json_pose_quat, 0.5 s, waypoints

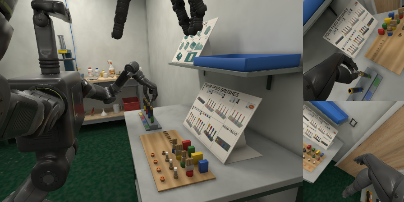R 324 -423 497, 1 0 -100, 100 -1 1, 96, tips 15 -12 123, 21 106 124, 4 106 125, -13 107 122, -28 104 102. L 443 262 184, 0 2 -100, -91 42 1, 4, tips 16 -37 125, 24 -56 125, 6 -56 125, -10 -41 61, -21 -40 55. Base. Camera 255 -701 462, 19 94 -28, 97 -22 -7
{"right": {"position": [0.324, -0.423, 0.497], "rotation": [0.003, 0.710, 0.704, 0.004], "gripper": 0.096, "thumb": [0.015, -0.012, 0.123], "index": [0.021, 0.106, 0.124], "middle": [0.004, 0.106, 0.125], "ring": [-0.013, 0.107, 0.122], "little": [-0.028, 0.104, 0.102]}, "left": {"position": [0.443, 0.262, 0.184], "rotation": [0.006, -0.537, 0.843, 0.010], "gripper": 0.004, "thumb": [0.016, -0.037, 0.125], "index": [0.024, -0.056, 0.125], "middle": [0.006, -0.056, 0.125], "ring": [-0.010, -0.041, 0.061], "little": [-0.021, -0.040, 0.055]}, "base": [0.000, 0.000, 0.000]}

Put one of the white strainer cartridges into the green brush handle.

{"left": {"position": [0.443, 0.261, 0.158], "gripper": 0.000, "thumb": [0.015, -0.043, 0.123], "index": [0.023, -0.054, 0.125], "middle": [0.006, -0.053, 0.124]}}
